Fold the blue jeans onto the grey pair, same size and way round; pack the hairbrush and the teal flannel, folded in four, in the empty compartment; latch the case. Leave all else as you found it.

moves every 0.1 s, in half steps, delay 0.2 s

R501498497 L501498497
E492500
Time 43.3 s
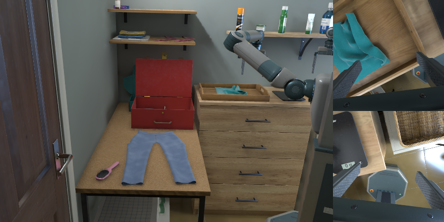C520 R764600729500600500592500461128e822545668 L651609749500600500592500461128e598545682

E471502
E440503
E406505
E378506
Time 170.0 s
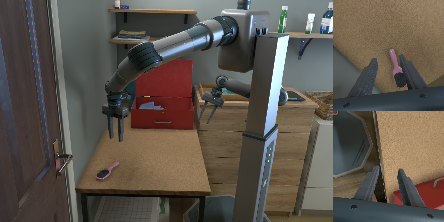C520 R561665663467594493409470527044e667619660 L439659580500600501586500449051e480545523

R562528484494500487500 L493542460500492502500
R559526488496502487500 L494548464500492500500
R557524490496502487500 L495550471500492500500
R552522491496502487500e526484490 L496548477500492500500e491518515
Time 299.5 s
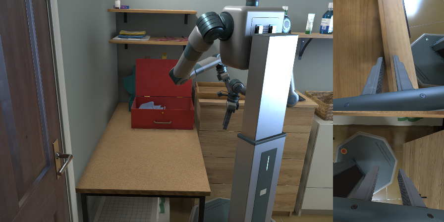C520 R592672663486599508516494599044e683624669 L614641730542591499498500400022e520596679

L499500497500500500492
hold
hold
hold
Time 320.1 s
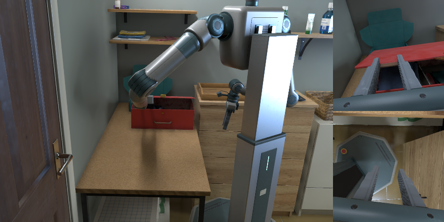C520 R591672663486599508516494599044e683624669 L466637696501516599600500499040e475580559

L505548491
L504540493
L505530496
L505518496
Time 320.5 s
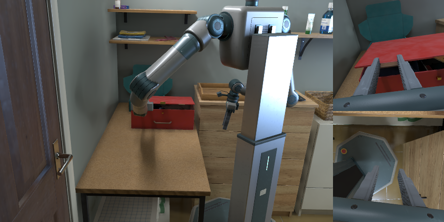C520 R591672663486599508516494599044e683624669 L466646694501516599600500499040e477584562

hold
hold
hold
L506502499498500499490
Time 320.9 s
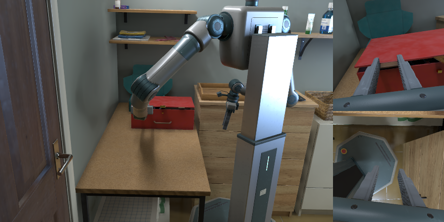C520 R591672663486599508516494599044e683624669 L466650694501516599600500499040e477585563

L506506499
L506512499
L506516499
L506518499
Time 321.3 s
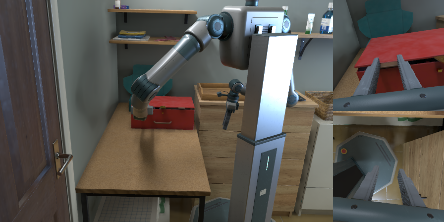C520 R591672663486599508516494599044e683624669 L466651694501516599600500499040e477585563

L506516499
L506512499
L504508498497500501500
hold
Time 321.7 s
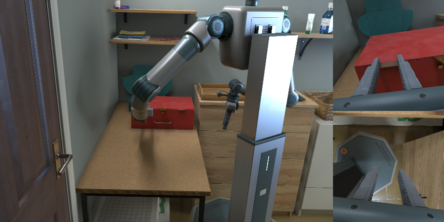C520 R591672663486599508516494599044e683624669 L466653694501516599600499499040e478587564

L504508498497500501510
L506508499497500501509
hold
hold
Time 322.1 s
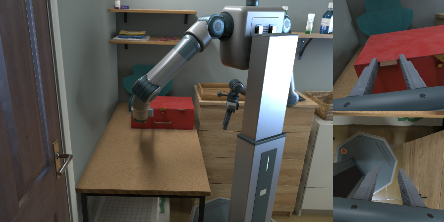C520 R591672663486599508516494599044e683624669 L467654694501517599600499499049e478587565

L503496499499500502507
hold
hold
hold
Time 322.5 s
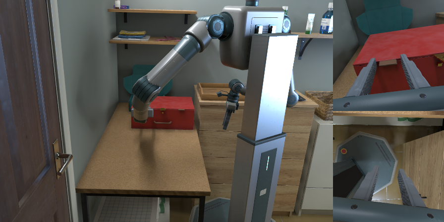C520 R591672663486599508516494599044e683624669 L467654694501517598600500499056e478587565

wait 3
L502494492498500499500
L505492484494500499496
L506486471488500500500
L511480462483500501486
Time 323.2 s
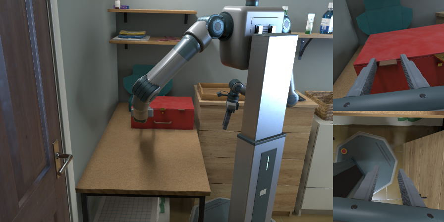C520 R591672663486599508516494599044e683624669 L467654693501519598600500499055e478586563

L524470461486500501500
L540460466490500501486
L553454474496500500500
L563456482498500499491
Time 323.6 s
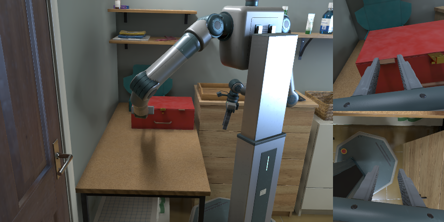C520 R591672663486599508516494599044e683624669 L469650687500527596600500500028e478580556

L568468488500500500500
L570482494502500501493
L571492499
L573496503502500501496
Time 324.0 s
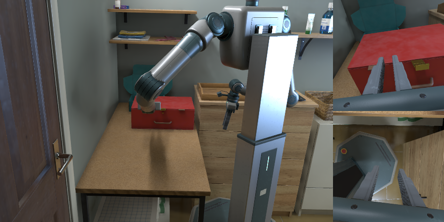C520 R591672663486599508516494599044e683624669 L480644684500528596600500500012e485581548

L571498506
L565498509
L549500509
L534500507
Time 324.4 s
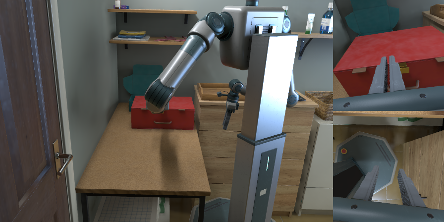C520 R591672663486599508516494599044e683624669 L492644685500527596600500500006e496588545

L520498505
L511498502
hold
hold
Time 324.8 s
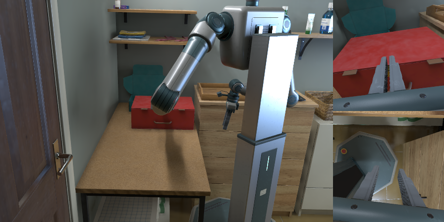C520 R591672663486599508516494599044e683624669 L496644686500527596600500500006e499590544

L503502499
L503506499
L503514499
L503518499
L502522497
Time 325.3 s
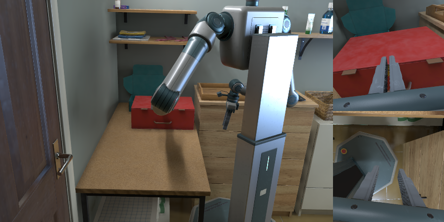C520 R591672663486599508516494599044e683624669 L496645686500527596600500500006e499591545

L500524496
L503526495
L502526497
L504526498
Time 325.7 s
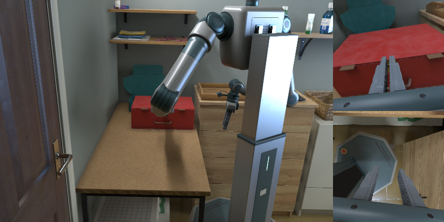C520 R591672663486599508516494599044e683624669 L496650685500527596600500500006e499591546

L503526499e487502513
L502526501e488504516
L501526506e490506517
L502526508e497512517
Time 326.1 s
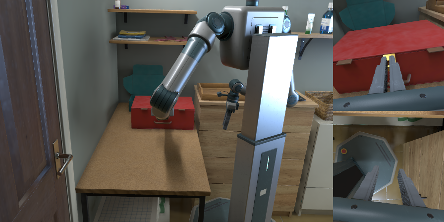C520 R591672663486599508516494599044e683624669 L496654685500527596600500500006e497592548

L504524512e498514518
L503524514e499516521
L502522515e500516519
L501514506
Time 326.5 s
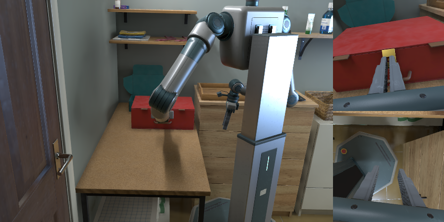C520 R591672663486599508516494599044e683624669 L496659687500527596600500500006e497594551

L502504492
L503504483
L503508480
L503516483
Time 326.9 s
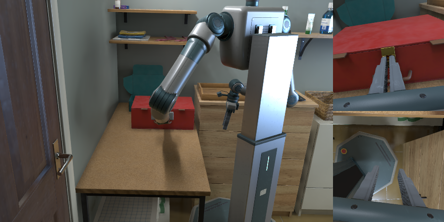C520 R591672663486599508516494599044e683624669 L496660687500526597600500500006e497595552

L501518487
hold
L502502501
hold
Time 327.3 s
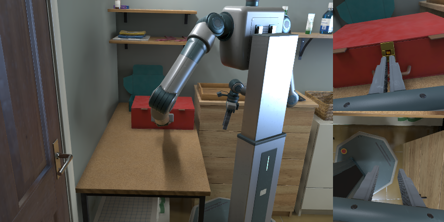C520 R591672663486599508516494599044e683624669 L496663685500527596600500500006e497595552

hold
hold
hold
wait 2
L500498500
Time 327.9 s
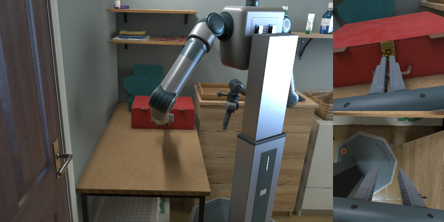C520 R591672663486599508516494599044e683624669 L496663685500527596600500500006e497595552

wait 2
L502500501
L502500504
L503502507
L503502507
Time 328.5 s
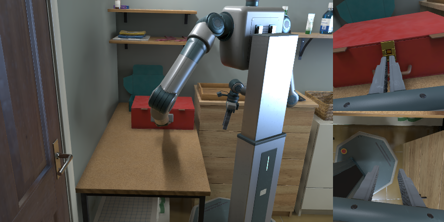C520 R591672663486599508516494599044e683624669 L496663686500527596600500500006e496595552

L502504508
L502504508
L501504510
L503504511
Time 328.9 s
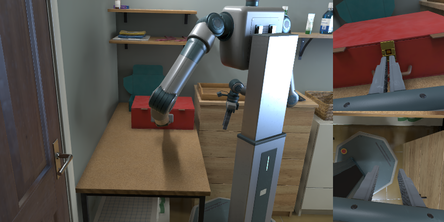C520 R591672663486599508516494599044e683624669 L496664687500527596600500500006e497596553

L503504511
L503504511
L503502511
L504502509
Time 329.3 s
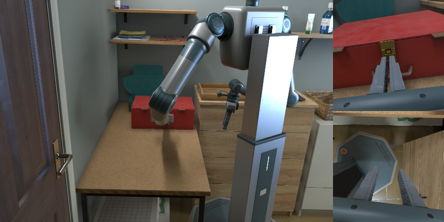C520 R591672663486599508516494599044e683624669 L496665689500527596600500500006e497597555

L504502509
L504502509
L502500508
L502500508
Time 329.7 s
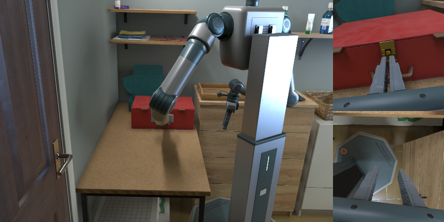C520 R591672663486599508516494599044e683624669 L496665690500527596600500500006e497598556

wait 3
L502500508
hold
L503500511
L502500513
hold
L503500514
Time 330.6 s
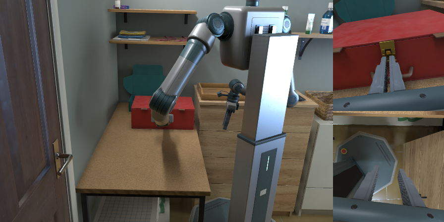C520 R591672662486599508516494599044e683624669 L496665690500527596600500500006e497598556

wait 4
L501502506
L499502497
L496502483
L492500471
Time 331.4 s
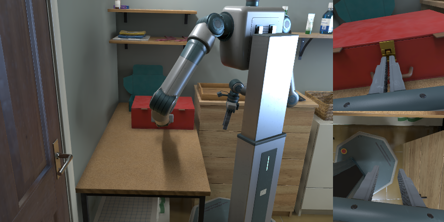C520 R591672662486599508516494599044e683624669 L496665690500527596600500500006e497598556

L488498469
L485496474
L480496483
L475494491
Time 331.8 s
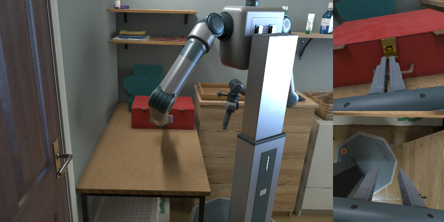C520 R591672663486599508516494599044e683624669 L494665687500527596600500500006e495595554

L469488497
L463486499
L459484498
L457484497
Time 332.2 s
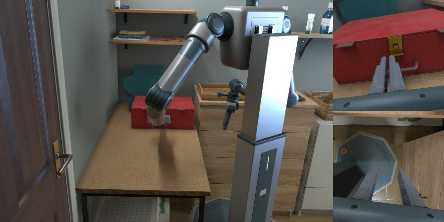C520 R591672663486599508516494599044e683624669 L489664685500527596600500500006e491592555

L463484499
L472488499
L486492501
hold
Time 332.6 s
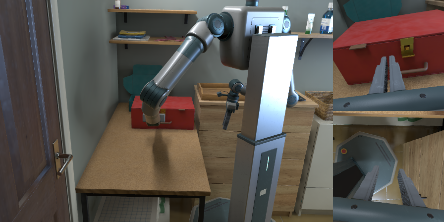C520 R591672663486599508516494599044e683624669 L482662685500527596600500500006e486589555

hold
hold
L496498500
L488498500
L477498502
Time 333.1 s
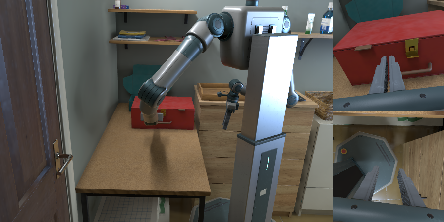C520 R591672663486599508516494599044e683624669 L481662685500527596600500500006e485588556

L466498505
L460498511
L459498513
L462496516
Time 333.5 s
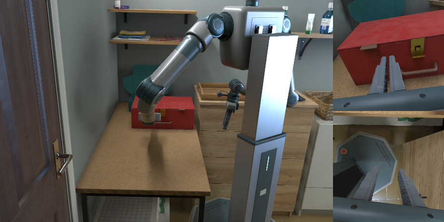C520 R591672663486599508516494599044e683624669 L475662686500527596600500500006e482587558

L465496518
L470494522
L475494525
L484492523
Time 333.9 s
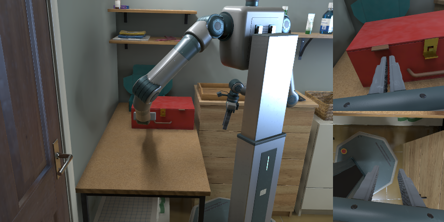C520 R591672663486599508516494599044e683624669 L469661689500527596600500500006e478586562

L490494517
L496496510
hold
hold
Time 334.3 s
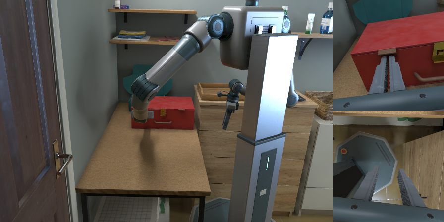C520 R591672663486599508516494599044e683624669 L466661692500527596600500500006e477586565

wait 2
L503496499
L503494499
L503492499
L503490499
L503490499
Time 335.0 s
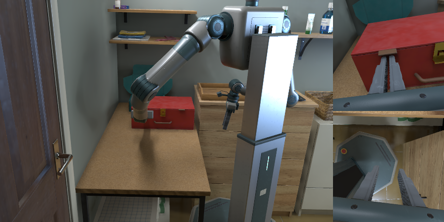C520 R591672663486599508516494599044e683624669 L466660692500527596600500500006e477586565

L503492499
L503492499
L503490499
L503490499
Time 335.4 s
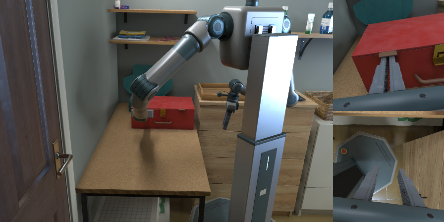C520 R591672663486599508516494599044e683624669 L466659692500527596600500500006e476585564

hold
L503492499
hold
hold
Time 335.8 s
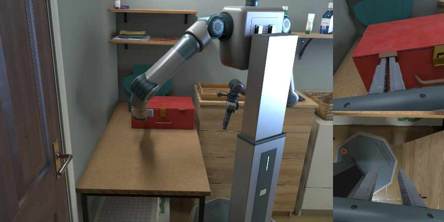C520 R591672663486599508516494599044e683624669 L466659692500527596600500500006e476585564

hold
L503498499
L503502499
L503508499
L502512497500500500506
L507508485
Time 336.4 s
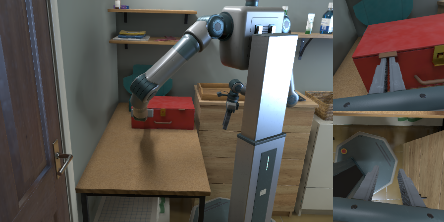C520 R591672663486599508516494599044e683624669 L466659692500527596600500500006e476585564

L512502470500500500514
L523494448
L528486435500500500516
L533482431
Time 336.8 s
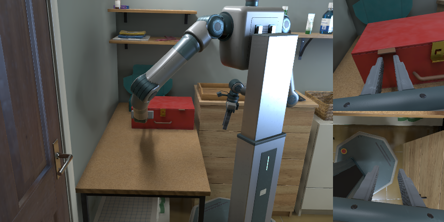C520 R591672663486599508516494599044e683624669 L467660688500527596600500500023e477584562

L535480435500500500516
L538478439
L538476441500500500515
L538472441e508462456
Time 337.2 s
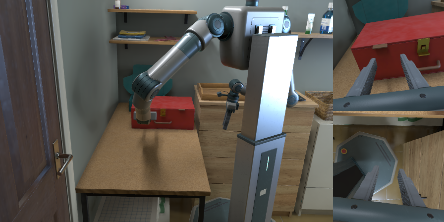C520 R591672663486599508516494599044e683624669 L473657677500528596600500500055e480579552

L542470444502500501515
L542468446
L541470452502500501505
L535474463
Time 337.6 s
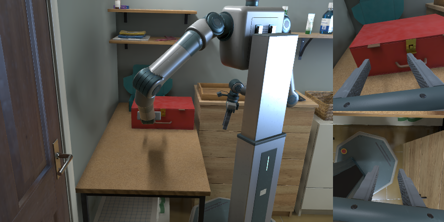C520 R591672663486599508516494599044e683624669 L479653667500528596600500500085e482573544

L525480475
L516488486
L508494495
hold
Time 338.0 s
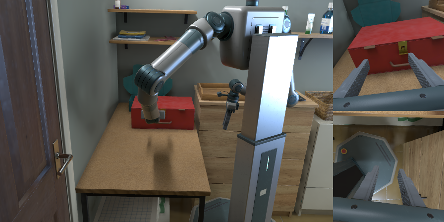C520 R591672663486599508516494599044e683624669 L484649662500528596600500500090e484569539

hold
hold
hold
hold
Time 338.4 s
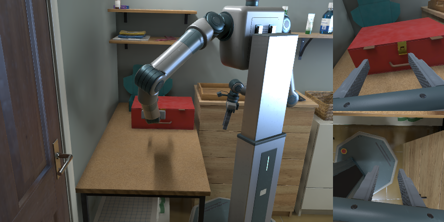C520 R591672663486599508516494599044e683624669 L484649662500527596600500500090e484569539

hold
hold
hold
hold
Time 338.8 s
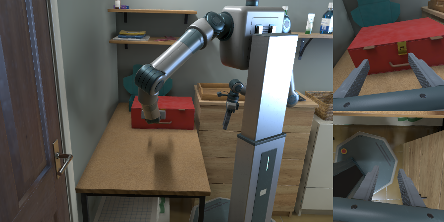C520 R591672663486599508516494599044e683624669 L484649662500527596600500500090e484569539

done
